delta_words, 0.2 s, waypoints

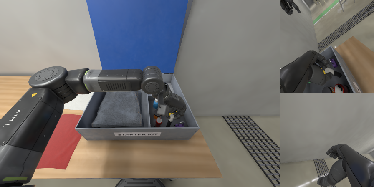R 526 195 272, 20 95 24, 62 -31 73, 78, tips 15 0 124, 21 93 126, 4 93 125, -13 93 122, -27 92 108. L 142 370 235, 0 100 0, -100 0 -4, 11, tips 16 -35 124, 21 -62 125, 4 -60 125, -13 -55 122, -28 -57 109. Base. Head 0 38. Camera 526, 0 69 72, 100 0 0

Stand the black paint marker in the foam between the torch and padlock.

R right 0t500500500i500500500m500500500r500500500l499503499 L down 2 close 11t500487496i500507497m500506498r500500500l500500500 B500500500 E500500
